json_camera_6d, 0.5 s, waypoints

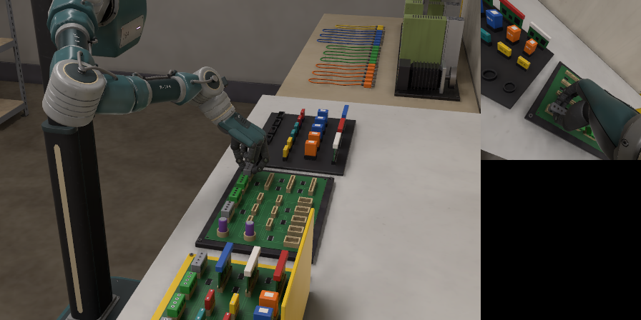R 22 14 1459, 1 89 46, 97 10 -22, 12, tips 15 32 124, 23 59 125, 7 59 125, -10 43 56, -22 42 51. Base. Camera 697, 0 -90 -44
{"arm": {"position": [0.022, 0.014, 1.459], "rotation": [0.238, -0.450, 0.861, 0.971, 0.101, -0.215], "gripper": 0.012, "thumb": [0.015, 0.032, 0.124], "index": [0.023, 0.059, 0.125], "middle": [0.007, 0.059, 0.125], "ring": [-0.010, 0.043, 0.056], "little": [-0.022, 0.042, 0.051]}, "base": [0.000, 0.000, 0.000]}

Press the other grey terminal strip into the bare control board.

{"arm": {"position": [0.022, 0.024, 1.464], "rotation": [0.238, -0.450, 0.861, 0.971, 0.101, -0.215], "gripper": 0.001, "thumb": [0.018, 0.066, 0.109], "index": [0.020, 0.041, 0.118], "middle": [0.005, 0.042, 0.117], "ring": [-0.011, 0.042, 0.056], "little": [-0.022, 0.042, 0.051]}, "base": [0.000, 0.000, 0.000]}
